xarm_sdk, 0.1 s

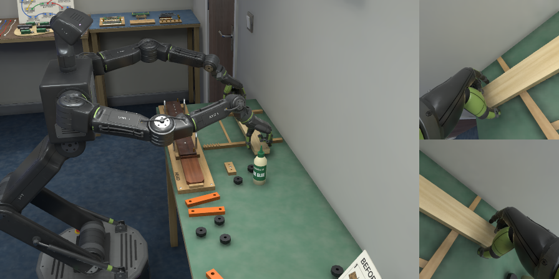R 726 -196 36, 2 -1 -100, 100 3 2, 47, tips 15 4 125, 15 89 126, 6 43 75, -10 40 66, -21 39 59. L 719 222 36, 3 0 -100, -100 -2 -3, 47, tips 15 -4 124, 15 -89 126, 6 -43 75, -10 -40 66, -21 -39 59. Base. Camera 276 -1684 916, 15 86 -48, 99 -17 0
right.set_servo_cartesian([726.5, -196.3, 36.3, 178.7, 0.5, 91.6])
right.set_gripper_position(413)
right.move_thumb(15.1, 4.5, 124.5)
right.move_index(15.0, 89.0, 125.5)
right.move_middle(6.0, 43.2, 74.6)
right.move_ring(-9.8, 40.1, 66.2)
right.move_little(-21.3, 39.0, 59.4)
left.set_servo_cartesian([718.7, 221.6, 36.0, -178.6, 0.2, -89.0])
left.set_gripper_position(415)
left.move_thumb(15.5, -4.4, 124.3)
left.move_index(15.1, -89.2, 125.5)
left.move_middle(6.3, -43.3, 74.8)
left.move_ring(-9.8, -40.0, 65.7)
left.move_little(-21.1, -38.8, 59.1)
base.move(0.0, 0.0, 0.0)

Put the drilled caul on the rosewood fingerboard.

right.set_servo_cartesian([726.8, -195.7, 29.9, 178.6, 0.5, 91.6])
right.set_gripper_position(416)
right.move_thumb(15.0, 3.7, 124.5)
right.move_index(15.0, 89.1, 125.5)
right.move_middle(6.0, 43.2, 74.9)
right.move_ring(-9.9, 40.1, 66.5)
right.move_little(-21.0, 39.0, 59.4)
left.set_servo_cartesian([718.5, 221.0, 30.6, -178.5, 0.2, -89.0])
left.set_gripper_position(418)
left.move_thumb(15.4, -4.1, 124.3)
left.move_index(15.3, -89.7, 125.5)
left.move_middle(6.3, -43.2, 74.9)
left.move_ring(-9.9, -40.2, 65.7)
left.move_little(-20.7, -38.8, 59.7)
base.move(-0.2, 0.2, 0.0)
